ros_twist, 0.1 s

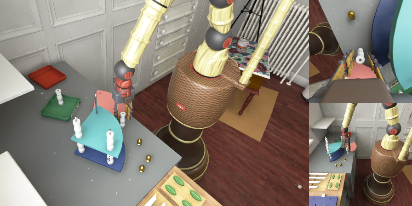R 516 -134 833, 0 1 -100, 96 -26 0, 46. Base. Camera 994 368 1628, -59 -41 -70, -67 73 14

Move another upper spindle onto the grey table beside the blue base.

twist: {linear: {x: 0.001, y: -0.004, z: 0.145}, angular: {x: 0.00, y: 0.00, z: 0.00}}
gripper: {position: 0.046}
cmd_vel: {linear: {x: 0.000, y: 0.000}, angular: {z: 0.00}}
